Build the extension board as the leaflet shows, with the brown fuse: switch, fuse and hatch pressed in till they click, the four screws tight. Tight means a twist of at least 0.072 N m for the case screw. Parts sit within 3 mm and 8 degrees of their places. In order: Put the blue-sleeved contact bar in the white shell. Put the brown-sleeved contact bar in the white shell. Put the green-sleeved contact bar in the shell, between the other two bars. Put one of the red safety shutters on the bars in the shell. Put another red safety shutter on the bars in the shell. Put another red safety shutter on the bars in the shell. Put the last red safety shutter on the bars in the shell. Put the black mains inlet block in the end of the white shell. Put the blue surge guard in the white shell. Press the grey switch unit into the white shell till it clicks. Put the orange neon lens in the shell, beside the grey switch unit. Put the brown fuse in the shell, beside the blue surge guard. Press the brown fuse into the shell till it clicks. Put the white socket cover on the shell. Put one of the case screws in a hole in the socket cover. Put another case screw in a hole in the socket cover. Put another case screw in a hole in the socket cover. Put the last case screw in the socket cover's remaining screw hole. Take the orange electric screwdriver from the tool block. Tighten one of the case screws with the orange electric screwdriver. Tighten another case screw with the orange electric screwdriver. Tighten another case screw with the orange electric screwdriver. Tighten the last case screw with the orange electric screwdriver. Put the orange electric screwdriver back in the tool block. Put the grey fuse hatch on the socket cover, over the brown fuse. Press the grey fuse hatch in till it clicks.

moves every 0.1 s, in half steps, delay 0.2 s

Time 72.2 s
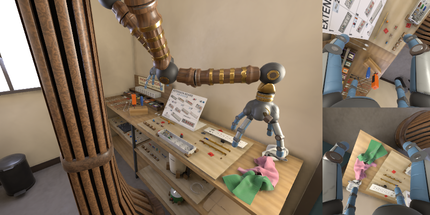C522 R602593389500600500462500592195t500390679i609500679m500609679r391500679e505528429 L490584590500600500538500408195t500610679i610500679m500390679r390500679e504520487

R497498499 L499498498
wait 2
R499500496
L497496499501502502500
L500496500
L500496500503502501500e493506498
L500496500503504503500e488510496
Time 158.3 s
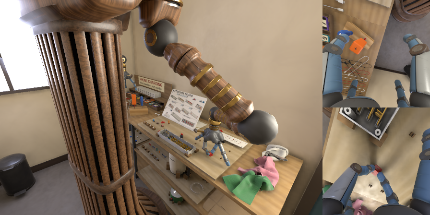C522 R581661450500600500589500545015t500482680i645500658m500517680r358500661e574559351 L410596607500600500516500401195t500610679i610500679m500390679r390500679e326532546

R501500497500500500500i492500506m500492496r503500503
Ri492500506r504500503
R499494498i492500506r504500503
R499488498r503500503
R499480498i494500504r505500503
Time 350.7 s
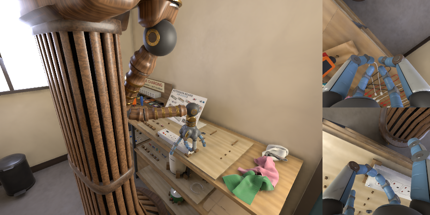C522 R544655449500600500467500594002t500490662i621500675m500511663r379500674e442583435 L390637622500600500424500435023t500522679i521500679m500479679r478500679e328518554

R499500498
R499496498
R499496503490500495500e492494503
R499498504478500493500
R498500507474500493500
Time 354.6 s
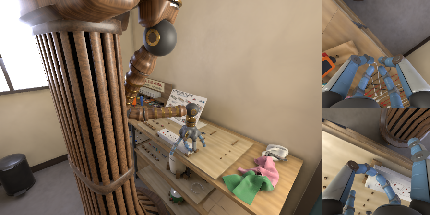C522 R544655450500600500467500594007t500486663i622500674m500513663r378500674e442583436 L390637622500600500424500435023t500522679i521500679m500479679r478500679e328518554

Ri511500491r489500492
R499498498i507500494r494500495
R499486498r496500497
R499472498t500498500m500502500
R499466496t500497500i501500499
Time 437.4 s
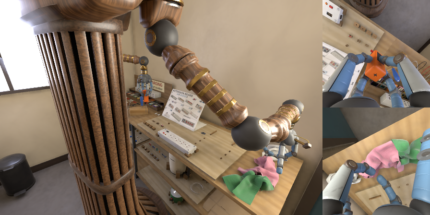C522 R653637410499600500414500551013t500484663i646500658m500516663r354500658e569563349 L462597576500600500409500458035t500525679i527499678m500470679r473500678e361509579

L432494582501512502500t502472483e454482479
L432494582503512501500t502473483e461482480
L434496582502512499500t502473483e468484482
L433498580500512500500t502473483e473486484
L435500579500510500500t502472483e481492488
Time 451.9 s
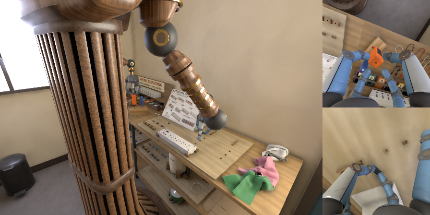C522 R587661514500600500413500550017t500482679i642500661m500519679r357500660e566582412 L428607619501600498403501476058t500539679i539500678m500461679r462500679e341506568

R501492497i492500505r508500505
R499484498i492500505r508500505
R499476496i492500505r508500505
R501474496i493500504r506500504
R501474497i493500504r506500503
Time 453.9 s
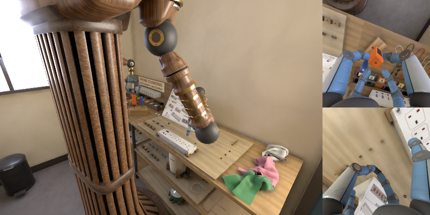C522 R564644500502600503425499567017t500482679i621500674m500519679r379500674e552591396 L428607619501600498403501476058t500539679i539500678m500461679r462500679e341506568

R396506502500516500500
R396506508500512500500
R397508514498508501500
R398508518
R403510525
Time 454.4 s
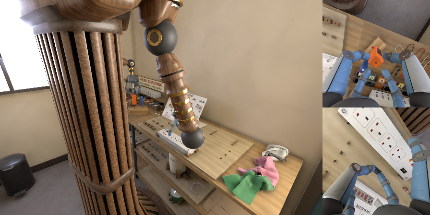C522 R535645501503600503436500577017t500482679i621500674m500519679r379500674e536598397 L428607619501600498403501476058t500539679i539500678m500461679r462500679e341506568

R413512530e445516535
R436516523e450512527
R461516514e466508517
R483510506e482504509
R496504501e491502503
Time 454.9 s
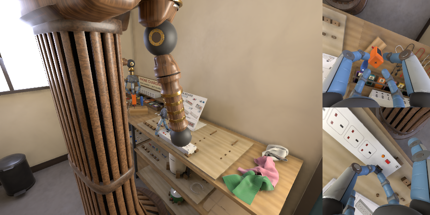C522 R513649508503600501437501577017t500482679i621500674m500519679r379500674e523602405 L428607619501600498403501476058t500539679i539500678m500461679r462500679e341506568

R499500498e496502501
R499498496503500501500e496502501
hold
hold
R499506498500498500500
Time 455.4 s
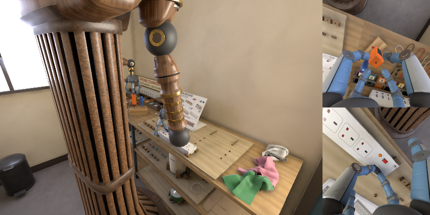C522 R512650509502600502437500577017t500482679i621500674m500519679r379500674e521602406 L428607619501600498403501476058t500539679i539500678m500461679r462500679e341506568

R501512497
R501510497
R499506498
hold
hold
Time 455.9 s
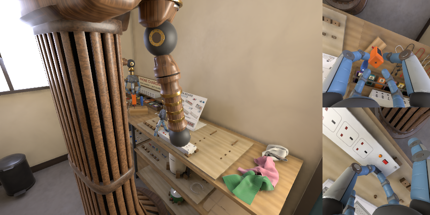C522 R512652509502600502436500577017t500482679i621500674m500519679r379500674e522602406 L428607619501600498403501476058t500539679i539500678m500461679r462500678e341506568

R501502497
hold
hold
R499502498
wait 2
R499502496
hold
R499502496
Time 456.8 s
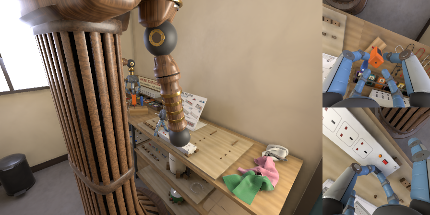C522 R512652509502600502436500577017t500482679i621500674m500519679r379500674e522602406 L428607619501600498403501476058t500539679i539500678m500461679r462500679e341506568

R501502496
R502502495
R503502497500500500500
hold
R502502499
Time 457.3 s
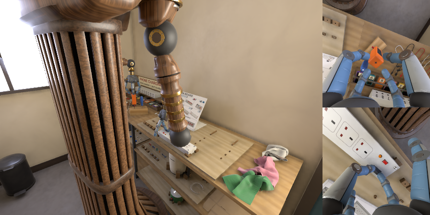C522 R512652509502600502436500577017t500482679i621500674m500519679r379500674e523602405 L428607619501600498403501476058t500539679i539500678m500461679r462500678e341506568

hold
R500502500
R498502501
R497502499
R497502497
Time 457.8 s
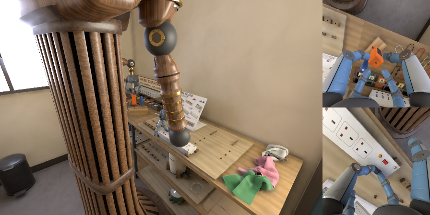C522 R512652509503600502436500577017t500482679i621500674m500519679r379500674e522602406 L428607619501600499403501476058t500539679i539500678m500461679r462500679e341506568

R498502494
R501506496
R501510497
R501514497
R501516497
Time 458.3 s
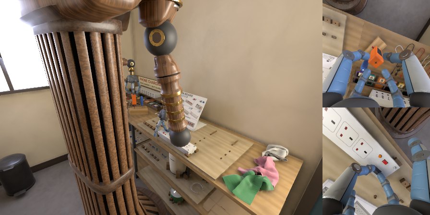C522 R511652509503600502436500577017t500482679i621500674m500518679r379500674e522602406 L428607619501600498403501476058t500539679i539500678m500461679r462500679e341506568

R501520497
R501522497
R501522497
hold
R501516497
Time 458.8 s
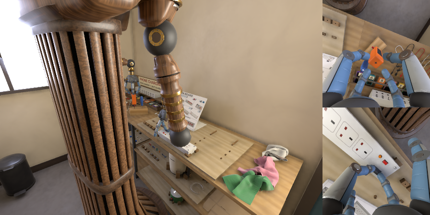C522 R511652509503600502436500577017t500482679i621500674m500519679r379500674e523602406 L428607618501600499403501476058t500539679i539500678m500461679r462500679e341506568

R501508497
R501502497
R501498497
R501498497
hold
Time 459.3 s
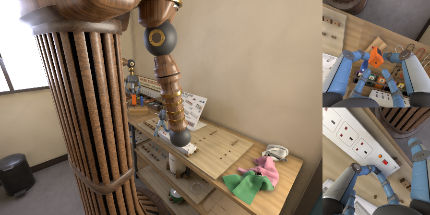C522 R512652509503600502436500577017t500482679i621500674m500519679r379500674e522602406 L428607619501600498403501476058t500539679i539500678m500461679r462500679e341507568

hold
hold
L501498497
hold
hold
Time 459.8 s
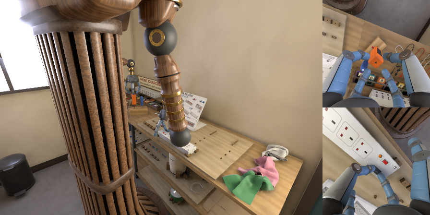C522 R512652509503600502436500577017t500482679i621500674m500519679r379500674e523602406 L428607619501600499403501476058t500539679i539500678m500461679r462500678e341506568

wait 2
R499502498
hold
R499502496t500504498i506500497m500494497r494500497
Rt500500499i516500490m500499499r484500490
R501494497t500492500i516500490m500507500r480500487
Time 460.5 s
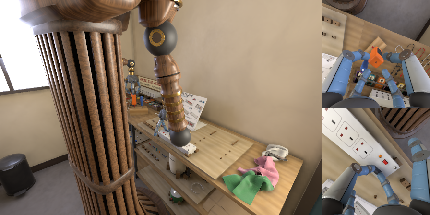C522 R512652509503600502436500577017t500482679i621500674m500519679r379500674e522602406 L428606619501600499403501476058t500539679i539500678m500461679r462500679e341506568

R501482497t500485500i516500489m500514500r484500489e483502506
R499468496t500485500i512500490m500515500r489500491e478504510
R499460496t500492500i508500493m500509500e479504512
R499464496t500498500
R501472496t500501500r495500496
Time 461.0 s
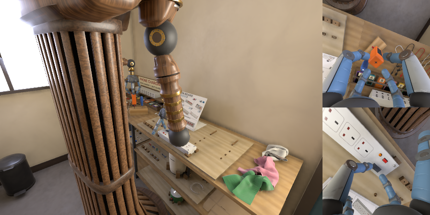C522 R512648509502600502436500577040t500469679i642500661m500529678r357500660e521602406 L428607619501600498403501476058t500539679i539500678m500461679r462500679e341506568

R501486496r495500496
hold
Rr499500499
hold
hold
hold
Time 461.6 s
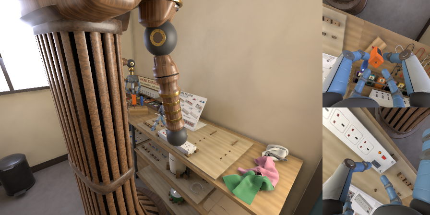C522 R512642509503600502436500577045t500468679i645500658m500532678r355500659e519603408 L428607619501600498403501476058t500539679i539500678m500461679r462500679e341506568

hold
hold
R501500496
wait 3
R501510496t500505500m500495500
R501520496t500510500m500490500
R501526496t500503499i499500501m500496499r500500499
R501526496t500501500i501500500m500499500r499500499
R501524496t500502500m500497500
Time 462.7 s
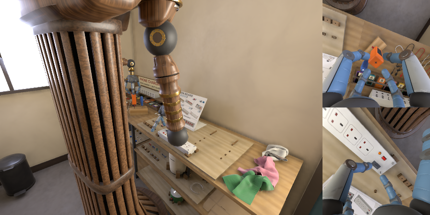C522 R511645509503600502436500577037t500472679i646500658m500529679r355500659e520602407 L428607619501600498403501476058t500539679i539500678m500461679r462500679e341506568

R501520496t500503499i499500501m500496499r497500497
R501518496t500501500i499500500m500499500r497500497
R501514496t500500501m500499500r497500497
R499508498t500503499i498500502m500496498r498500498
Rt500501501i501500499m500500501r496500496
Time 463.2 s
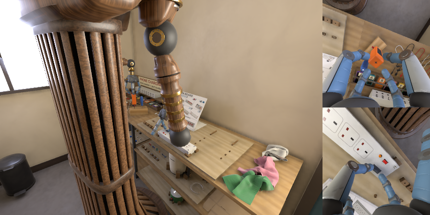C522 R512651509503600502436500577028t500476678i645500658m500524678r358500661e522602406 L428607619501600498403501476058t500539679i539500678m500461679r462500679e341506568

Rt500502499i501500500m500499499r496500497
Rt500502499i495500504m500497499r499500499
Rt500504500i501500499m500497501r496500496
Ri501500499
Rm500498501
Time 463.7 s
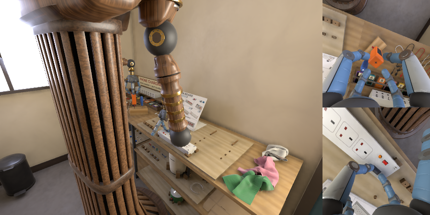C522 R511652509503600502436500577025t500478678i645500658m500522677r357500660e523602406 L428607619501600498403501476058t500539679i539500678m500461679r462500679e341506568

Rt500504500m500496500
Rt500504500m500495500
Rt500504500
Rt500502499i499500501m500497498r500500501
Rt500504497i494500505m500493495r505500505
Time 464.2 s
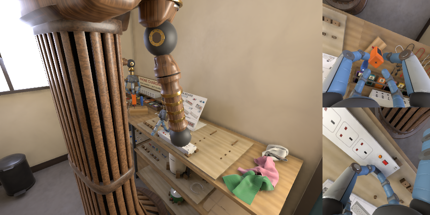C522 R512652509503600502436500577017t500482679i646500657m500519679r354500658e523602405 L428607619501600498403501476058t500539679i539500678m500461679r462500679e341506568

Ri493500506r507500506
Rt500505497i492500506r509500508
Ri492500506r508500506
Ri492500506r508500506
R501504496i492500505r507500505
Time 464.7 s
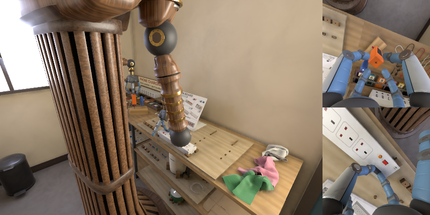C522 R512652509503600502436500577017t500482679i640500663m500519679r360500663e523602406 L428607619501600498403501476058t500539679i539500678m500461679r462500679e341506568

R501508497i492500505r507500504
R501512497i492500505e490502502
R501516497i493500504r504500502
R501520497i493500504r506500503
R501522497r507500504
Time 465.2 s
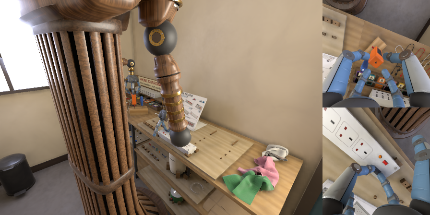C522 R511653509503600502436500577017t500482679i628500671m500519678r372500671e522602405 L428606619501600499403501476058t500539679i539500678m500461679r462500679e341506568

hold
hold
R501518497
R501514497
R501508497
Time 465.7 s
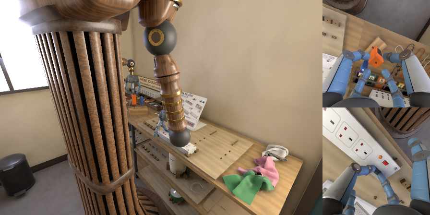C522 R512653509503600502436500577018t500483678i621500674m500520678r379500675e522602405 L428607619501600499403501476058t500539679i539500678m500461679r462500679e341506568

R501504497
R501500497
R501496497
Rt500503498i506500497m500494497r493500496
R501494496t500500499i516500490m500498499r484500490
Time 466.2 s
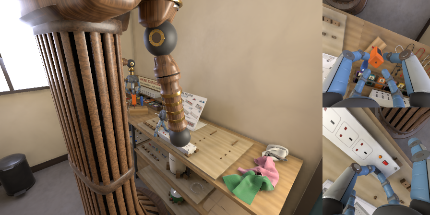C522 R512653509502600502436500577017t500482679i621500674m500519679r379500675e522602406 L428607619501600498403501476058t500539679i539500678m500461679r462500679e341506568

R501482496t500498500i520500487m500501500r481500487
R501470497i517500488r482500487
R499466498i512500491m500502501r488500491e477504513
R497470497
R499482496
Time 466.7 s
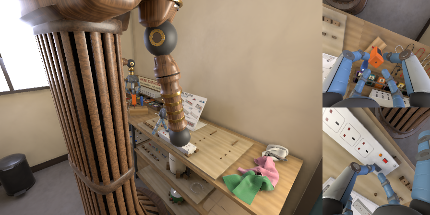C522 R512648509503600502436500577019t500481678i642500661m500520678r359500661e522602406 L428606619501600499403501476058t500539679i539500678m500461679r462500679e341506568

R501492496
hold
hold
hold
R501484496
R501470497498500501500
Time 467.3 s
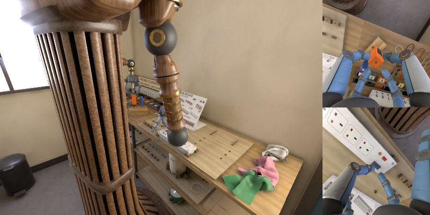C522 R512645509502600502436500577020t500480679i644500659m500520679r354500658e519603407 L428607619501600498403501476058t500539679i539500678m500461679r462500678e341506568

R499468498
R499474496
R501478496500500500500e542490510
R501478496e602476516
R503476497499500503500e603472520
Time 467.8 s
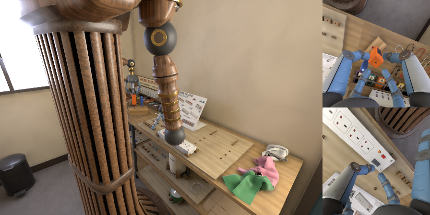C522 R512638509502600501436501577020t500480679i644500659m500520679r354500658e516603410 L428607619501600498403501476058t500539679i539500678m500461679r462500679e341506568

R503474497e571476521
R501472497e563476522
R499470496499500503500e567470525
R499476496e550476520
hold
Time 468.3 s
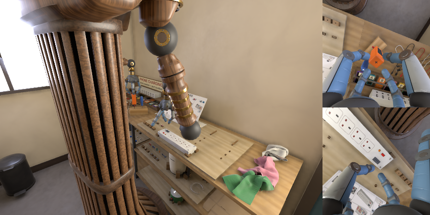C522 R512632509502600500436501577020t500480679i644500659m500520679r354500658e538597414 L428607619501600498403501476058t500539679i539500678m500461679r462500679e341506568

hold
hold
L501482496
L499466498
L499448498
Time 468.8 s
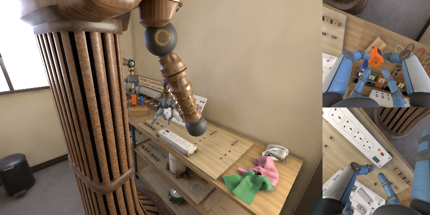C522 R512629509501600500436501577020t500480679i644500659m500520679r354500658e544594416 L428607619501600498403501476058t500539679i539500678m500461679r462500678e341506568

L501438496
L501444497e501470504
L499464498e504474505
L499480498e503490503
L501490497
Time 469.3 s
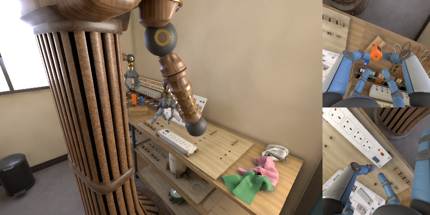C522 R512629509500600500436501577020t500480679i644500659m500520679r354500658e544594416 L428594619501600499403501476058t500539679i539500678m500461679r462500679e339499568

hold
hold
hold
hold
hold
